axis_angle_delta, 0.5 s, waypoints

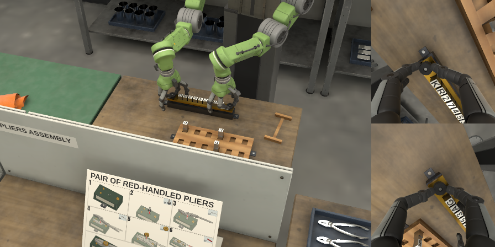R 479 -123 60, -10 4 -99, -91 41 11, 20, tips 17 -3 142, 18 32 148, -18 60 147, -18 -60 147. L 421 90 58, -10 5 -99, 90 -42 -11, 18, tips 19 2 141, 18 -32 148, -18 -60 147, -18 60 147. Base. Camera 1672 605 1330, -61 -34 -71, -46 89 -3

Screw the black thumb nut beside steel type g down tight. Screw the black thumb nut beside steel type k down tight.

right position: -1.0 0.1 0.2; rotation: -0.37 -0.93 0.02 4.8; gripper: 2.1; thumb: 0.0 -0.2 0.0; index: 0.0 0.1 0.0; middle: 0.0 0.0 0.0; ring: 0.0 0.0 0.0
left position: -1.0 0.1 0.2; rotation: -0.37 -0.93 0.04 4.6; gripper: 1.9; thumb: 0.0 0.1 0.0; index: 0.0 -0.1 0.0; middle: 0.0 0.0 0.0; ring: 0.0 0.0 0.0
base: 0.0 0.0 -0.1
